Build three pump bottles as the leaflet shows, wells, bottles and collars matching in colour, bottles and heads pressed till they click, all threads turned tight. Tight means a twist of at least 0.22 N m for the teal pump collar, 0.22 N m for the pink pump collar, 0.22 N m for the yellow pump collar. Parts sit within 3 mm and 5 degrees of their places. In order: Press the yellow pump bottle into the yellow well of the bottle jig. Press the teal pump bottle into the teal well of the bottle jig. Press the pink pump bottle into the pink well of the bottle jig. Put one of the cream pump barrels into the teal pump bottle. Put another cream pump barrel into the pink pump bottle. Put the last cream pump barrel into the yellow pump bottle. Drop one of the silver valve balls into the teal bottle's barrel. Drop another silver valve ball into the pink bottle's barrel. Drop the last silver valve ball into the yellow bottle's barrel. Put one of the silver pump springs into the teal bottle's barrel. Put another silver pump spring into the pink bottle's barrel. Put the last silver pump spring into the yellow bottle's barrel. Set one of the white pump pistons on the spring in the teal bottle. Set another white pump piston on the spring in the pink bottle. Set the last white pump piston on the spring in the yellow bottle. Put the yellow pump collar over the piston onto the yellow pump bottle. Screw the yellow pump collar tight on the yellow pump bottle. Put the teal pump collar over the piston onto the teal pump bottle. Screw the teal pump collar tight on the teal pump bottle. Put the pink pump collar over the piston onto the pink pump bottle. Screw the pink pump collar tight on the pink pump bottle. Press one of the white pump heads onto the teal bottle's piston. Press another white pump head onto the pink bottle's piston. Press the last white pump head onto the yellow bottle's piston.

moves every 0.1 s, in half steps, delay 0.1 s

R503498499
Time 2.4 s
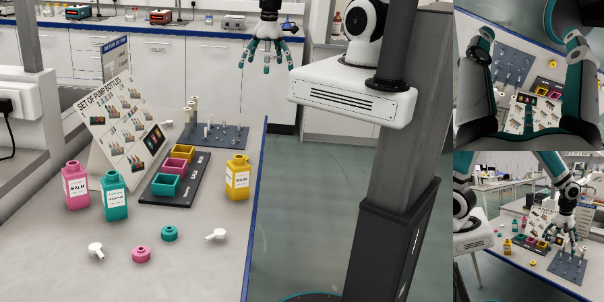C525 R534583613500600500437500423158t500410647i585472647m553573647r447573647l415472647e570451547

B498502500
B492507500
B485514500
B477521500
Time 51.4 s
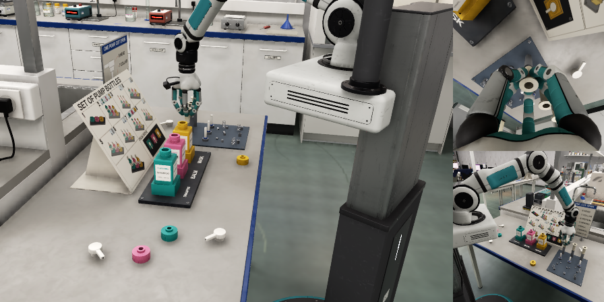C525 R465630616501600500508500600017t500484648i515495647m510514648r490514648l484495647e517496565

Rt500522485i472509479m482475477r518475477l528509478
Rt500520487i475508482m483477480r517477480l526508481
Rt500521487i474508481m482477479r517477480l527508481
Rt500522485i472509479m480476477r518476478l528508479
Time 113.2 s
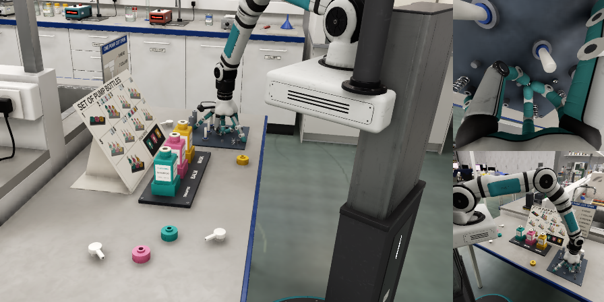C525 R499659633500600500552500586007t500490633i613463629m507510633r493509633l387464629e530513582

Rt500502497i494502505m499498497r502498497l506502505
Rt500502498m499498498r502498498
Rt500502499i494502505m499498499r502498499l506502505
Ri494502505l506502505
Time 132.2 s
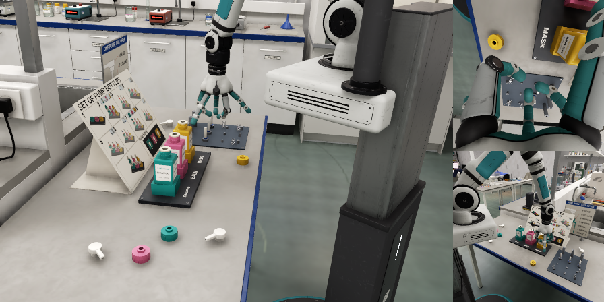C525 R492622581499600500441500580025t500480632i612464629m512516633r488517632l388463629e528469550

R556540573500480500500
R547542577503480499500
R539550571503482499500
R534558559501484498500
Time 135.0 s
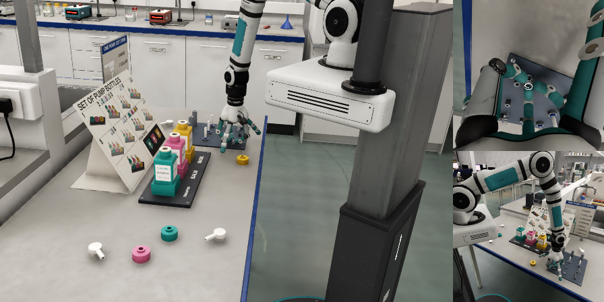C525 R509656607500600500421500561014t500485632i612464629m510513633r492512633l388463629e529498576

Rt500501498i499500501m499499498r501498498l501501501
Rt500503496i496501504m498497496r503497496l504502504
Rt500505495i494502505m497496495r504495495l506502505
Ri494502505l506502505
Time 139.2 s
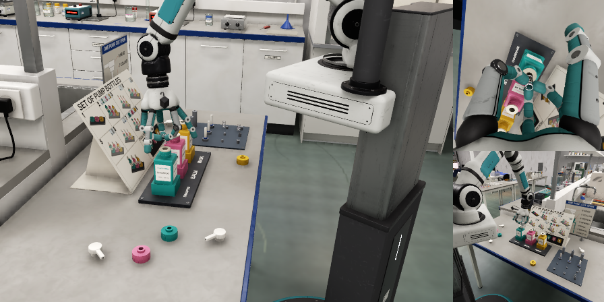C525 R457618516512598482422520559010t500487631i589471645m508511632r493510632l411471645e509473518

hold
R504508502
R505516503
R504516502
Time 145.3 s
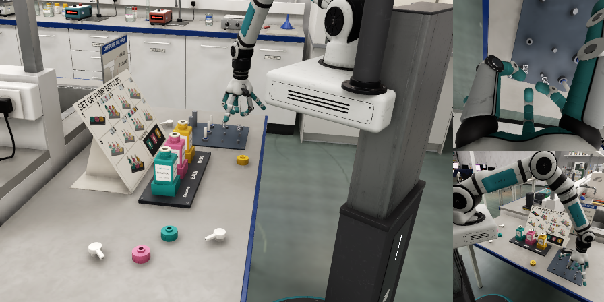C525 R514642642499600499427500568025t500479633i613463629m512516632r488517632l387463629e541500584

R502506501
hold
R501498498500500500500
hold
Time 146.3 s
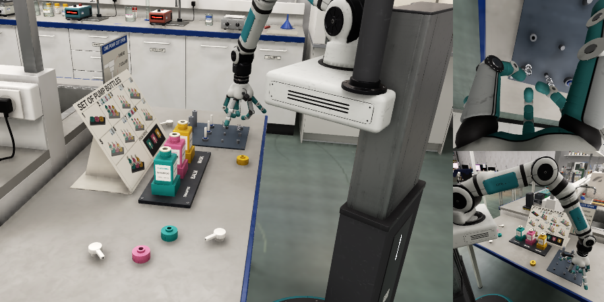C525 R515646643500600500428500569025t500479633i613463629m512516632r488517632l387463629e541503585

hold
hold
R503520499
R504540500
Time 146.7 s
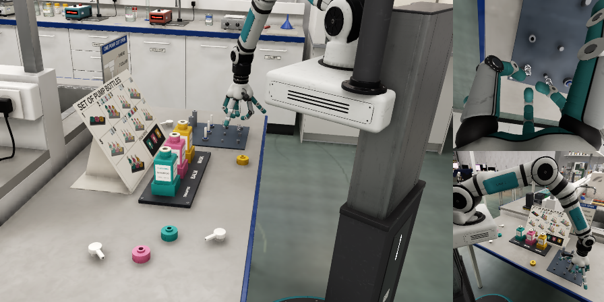C525 R514646643500600500428500569025t500479633i613463629m512516632r488517632l387463629e541503585

R504546500
R503538499
R502522496
hold
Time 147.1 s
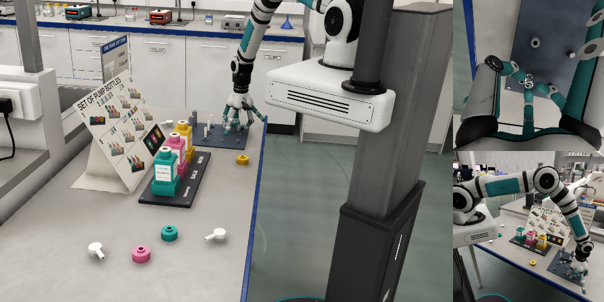C525 R515656643500600499428500569025t500479633i613463629m512516632r488517632l387463629e540511587

R501498498
Rt500502500m499499500r501499500
Rt500505500m497496500r503496500
Rm495494500
Rt500505500m497496500r503496500
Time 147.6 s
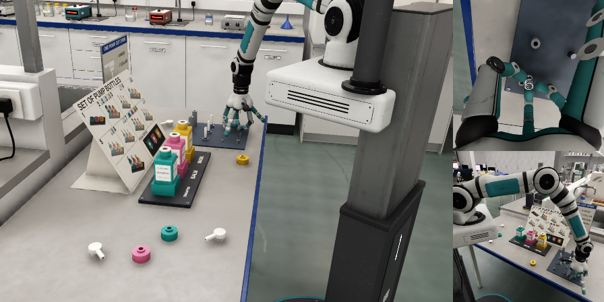C525 R515656643500600500428500569019t500483633i613463629m511514632r490515633l387463629e540511587

Rt500505500m497496500r503496500
Rt500505500m499499500r503496500
Rt500501499i499500501m499499499r500499499l501500501
Rt500502497i496501504m498497497r501498497l503501502
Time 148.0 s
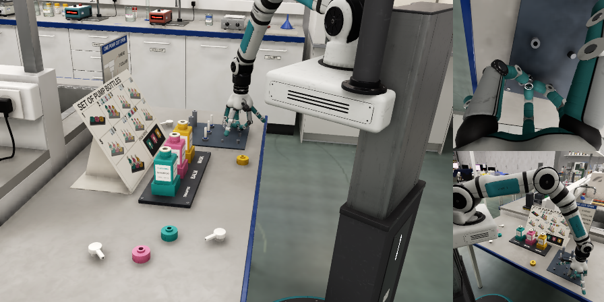C525 R515656643500600500428500569011t500487633i613463629m508511633r492511633l387463629e540511587

Rt500503496i494502505m497496496r502497496l507502506
Ri494502505l506502505
Rt500504498i494502505m497496498l506502505
Ri494502505l506502505
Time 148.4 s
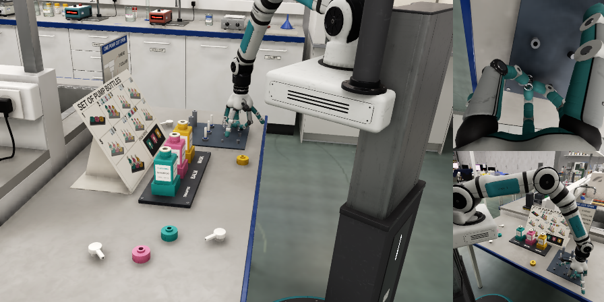C525 R515656643500600500428500569010t500487632i607465634m508511632r492511632l392465634e540511587

Rt500504498i494502505l506502505
R501494498t500504497i494502504m497496497l506502504
R500470496500502500500
R497446489i497501502l503501502
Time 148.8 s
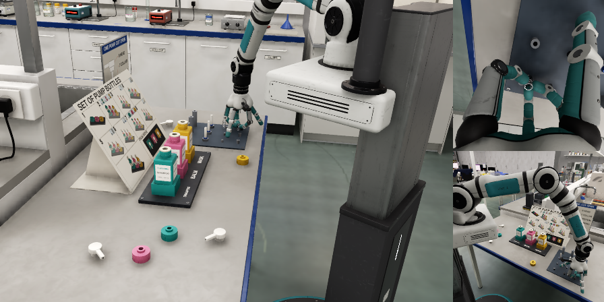C525 R515655643500600500428500569010t500487632i600467640m508511632r492511632l401468640e540511587

R489432465498504499500i496502503r503497498l505502503
R482432436495506497500i495502503
R477440417495508497500t500505497i498501501m497495496l503501502
R474452409495508497500t500505496m497494496r503496497l502501501
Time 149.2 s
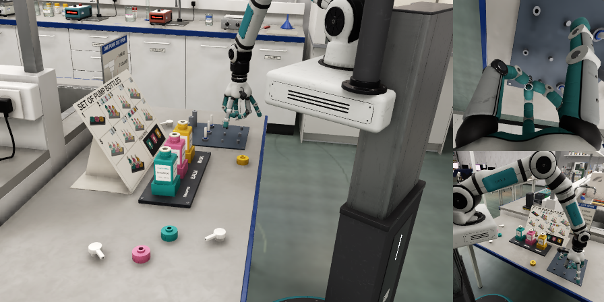C525 R512641633501600498430502572010t500487632i595469643m507511632r492511632l405469643e539498582

R472460405494506499500i499500500
R470464404494506499500i498501501
R470466404494508499500i497501501l502500501
R467468405494508499500i497501501m496495496
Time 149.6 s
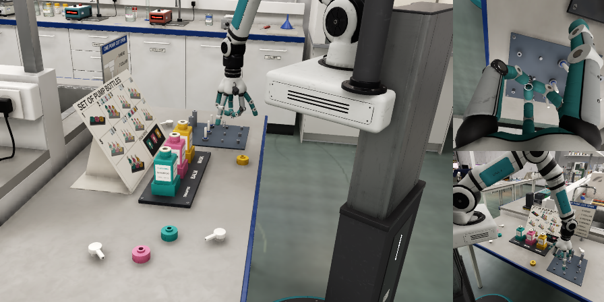C525 R506633615502600495434505575009t500487632i594470643m508510632r492510632l407470644e535484572

R462468407494506499500i497501501
R459468407492506498500i497501501
R455468410492508498500
R451468414494508499500
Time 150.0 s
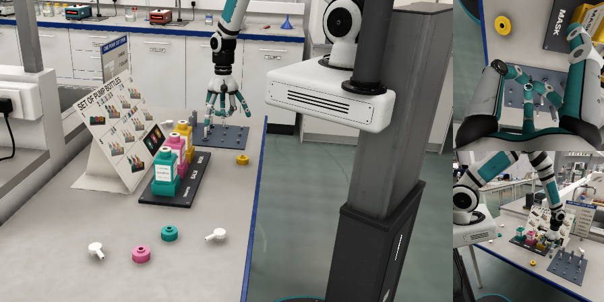C525 R498626593503600491438509578009t500487632i590471644m507510632r492510632l409470645e530476560

R447468417494506499500
R444468418494506499500
R441468420493508501500
R437468423493508501500
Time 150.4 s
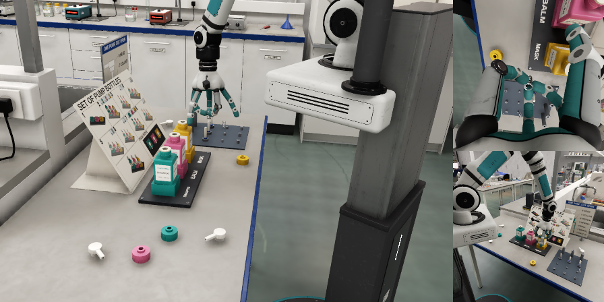C525 R484618572504599486444514582009t500487632i589471645m507510632r492510632l409470645e525470549

R433470425494506499500
R434476424494506499500
R437486423493508501500
R441498428493508501500
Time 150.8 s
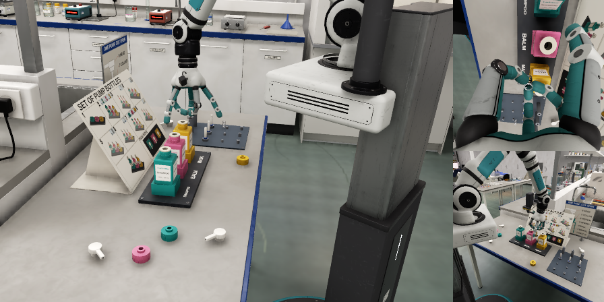C525 R470613554504598482448517584009t500487632i589471645m507510632r492510632l409470645e520468539

R458516443
R477530463497504501500
R492522485
hold
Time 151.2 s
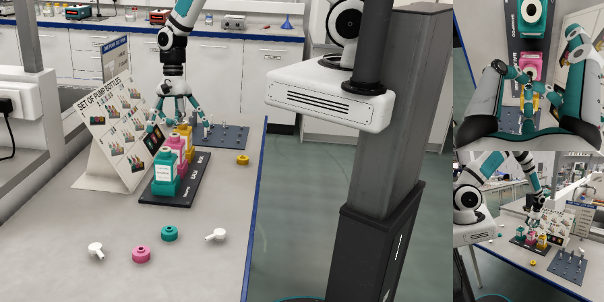C525 R461617543504598480452520585009t500487632i589471645m507510632r492510632l409470645e514472534

R504498500m497494495r504497497
R504498500497500501500
hold
hold
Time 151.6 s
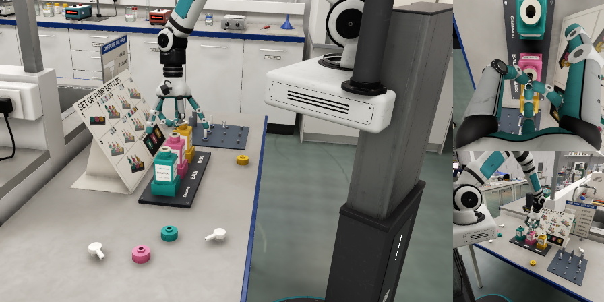C525 R461617543503598478452521585009t500487632i589471645m508510632r493511632l409470645e513473534

hold
hold
hold
R504498502
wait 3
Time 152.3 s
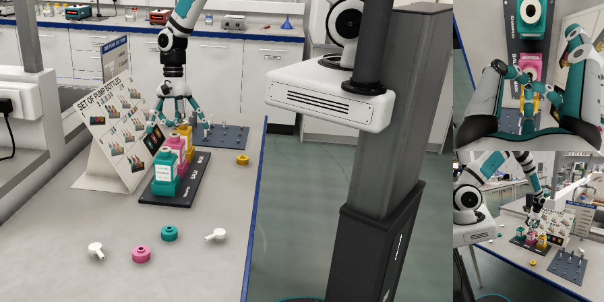C525 R461618543503598478452521585009t500487632i589471645m508510632r493511632l409470645e513473534

R504508500
R504516502499500502500
R504516502
R502510501
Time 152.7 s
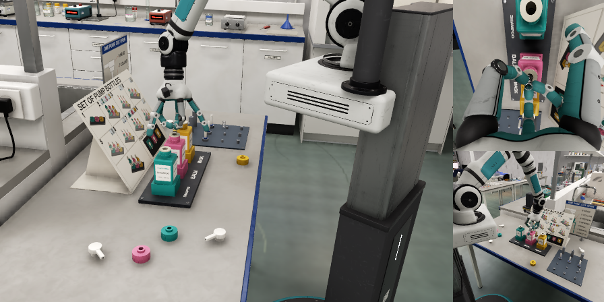C525 R461620543503597478452521585009t500487632i589471645m508510632r493511632l409470645e513474535

R501506503
R502502505
R503500504506500501500
R504500500512500502500
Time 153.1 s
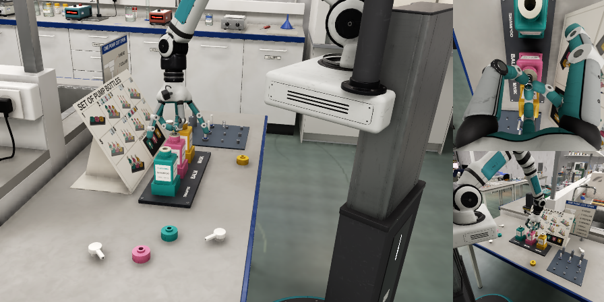C525 R461622544503598478452520585009t500487632i589471645m508510632r493511632l409470645e512475536

R505502496519500503500
R503504495521500502500
R503504495521500502500
R505502496519500503500
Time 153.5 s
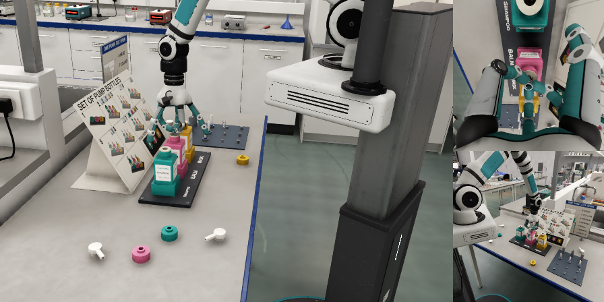C525 R461623544501600492452507587009t500487632i589471645m508510632r493511632l409470645e512474531

R502500496512500504500
Rr502497498
hold
hold
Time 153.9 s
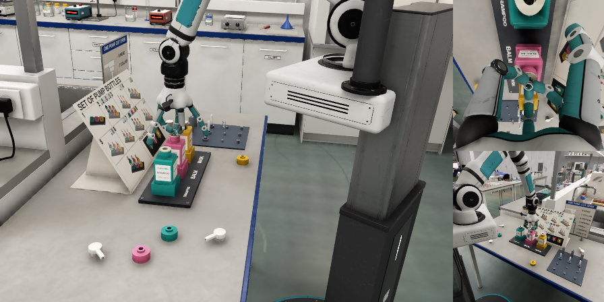C525 R461623543499600499452500587009t500487632i589471645m508510632r493511632l409470645e511473528

Rt500503498m498497498r502499499
Rt500499500m500499500r501500500
Rm500501500r500501500
Rm500501500
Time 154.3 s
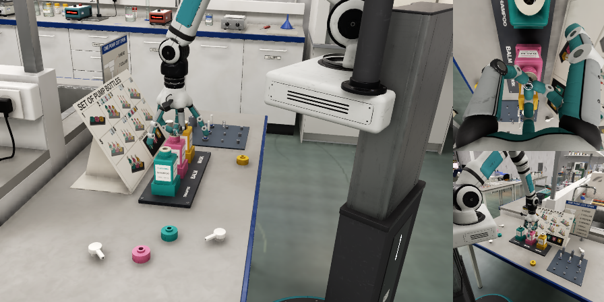C525 R461623543499600499451500587011t500486632i589471645m508510632r493511632l409470645e511473528

Rt500500499m501501499r499501499
Rt500499499i502499499m501501499r499501499l499500499
Rt500495500i503499499m503504500r497504500l497499499
Rt500494500i513496493m503504500l488496493
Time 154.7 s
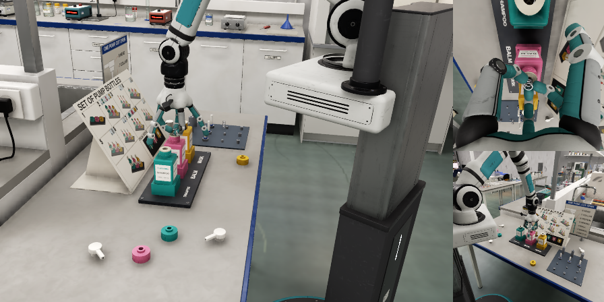C525 R461623543499600499451500587013t500485632i589471645m509512632r492512632l409470644e511473528

Rt500496501i516495491r497503501l485495490
Ri515495490m501502501l488496491
Ri511496491
Ri504498496l496499496
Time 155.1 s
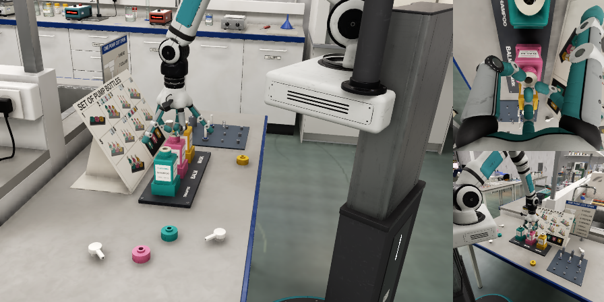C525 R461623543499600499451500587023t500480633i607465635m512516632r489516632l393465635e511473528

Ri507498493l496499496
hold
R505484503r500501500l497499498
R510464507500498500500i506498494
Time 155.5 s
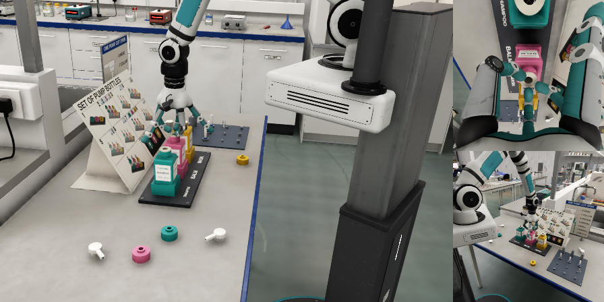C525 R461623543499600499451500587024t500480633i608465633m512516633r488516632l393465634e511473528

R522454526500490500500i504499496l496499497
R539458555500480500500l496499496
R549470578500476500500i504499496
R552484589501474498500i504498496l497499497
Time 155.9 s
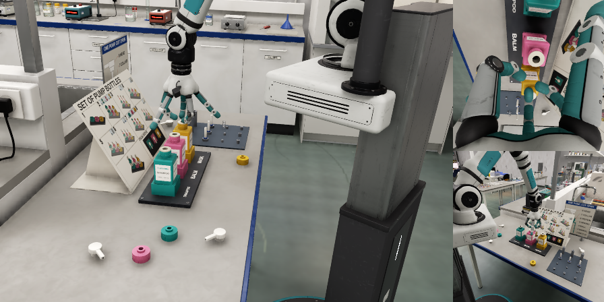C525 R467614552499600499443500582024t500480633i610465632m512516633r488517632l390464632e518467530

R547494594501472498500
R542502595500472500500
R539510596502474501500
R537514595503474499500
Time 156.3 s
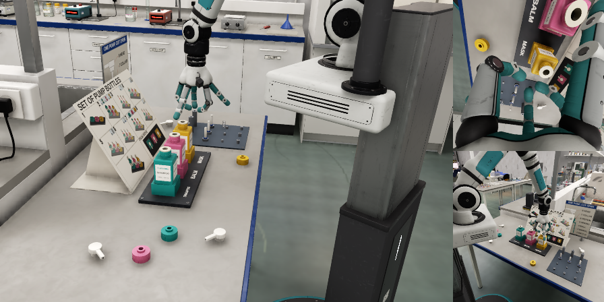C525 R476614573499600499427500568024t500480633i612463630m512516633r488517632l389464631e524466541

R535520596503472499500
R534524598500472500500i502500498
R532526597500472500500
R530526596503472499500
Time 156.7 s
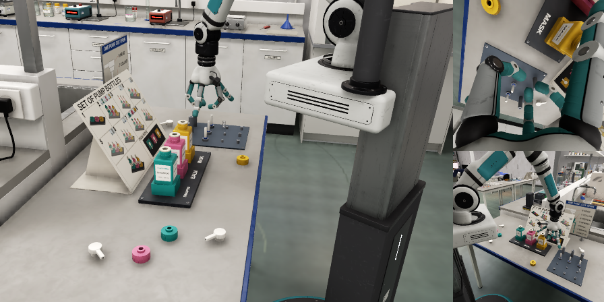C525 R483619595500600499414500551024t500480633i611464630m512516633r488517632l389464630e526472553

R531526594503472499500
R533524595502472501500i503499497
R532526597502474501500
R530528596503474499500
